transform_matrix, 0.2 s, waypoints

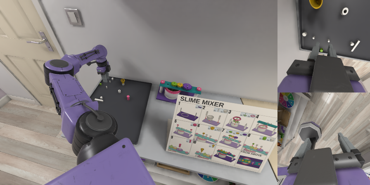R 347 -376 240, 0 0 -100, 0 -100 0, 94. L 252 775 75, 0 0 -100, -69 -73 0, 31. Base. Head 58 46. Camera 92 68 647, 37 59 -72, 85 -53 0
right matrix: 1.000 0.000 0.001 0.347 0.000 -1.000 0.001 -0.376 0.001 -0.001 -1.000 0.240; gripper: 0.094
left matrix: 0.728 -0.686 0.003 0.252 -0.686 -0.728 -0.003 0.775 0.004 0.000 -1.000 0.075; gripper: 0.031
base: 0.000 0.000 0.000
head: 1.013 0.808

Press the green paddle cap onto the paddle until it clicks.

right matrix: 1.000 0.000 0.001 0.347 0.000 -1.000 0.000 -0.376 0.001 0.000 -1.000 0.240
left matrix: 0.712 -0.703 -0.004 0.219 -0.703 -0.712 0.001 0.808 -0.004 0.002 -1.000 0.054
head: 1.011 0.808
